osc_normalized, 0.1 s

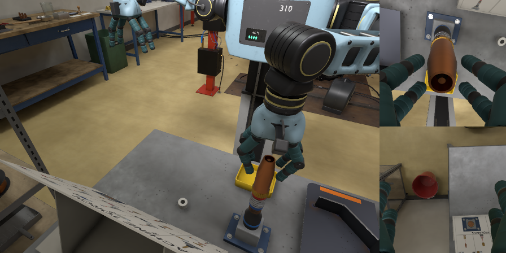R 365 -372 347, 0 0 -100, 0 100 0, 112, tips 19 -66 131, 19 66 131, -19 66 131, -19 -66 131. L 573 119 235, 0 0 -100, 19 -98 0, 40, tips 19 28 131, 19 -28 131, -19 -28 131, -19 28 131. Base. Camera 914 136 554, -71 -39 -59, -48 88 0

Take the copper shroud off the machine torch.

[0.000, 0.000, 0.000, 0.000, 0.000, 0.000, -1.00, 0.000, 0.000, 0.000, 0.000, 0.000, 0.000, 0.000, 0.000, 0.000, 0.000, 0.000, 0.000, 0.000, 0.000, 0.000, 0.000, 0.000, 0.000, 0.63, 0.000, -0.037, 0.000, 0.000, 0.038, 0.000, 0.000, 0.037, 0.000, 0.000, -0.037, 0.000, 0.000, 0.000, 0.000]
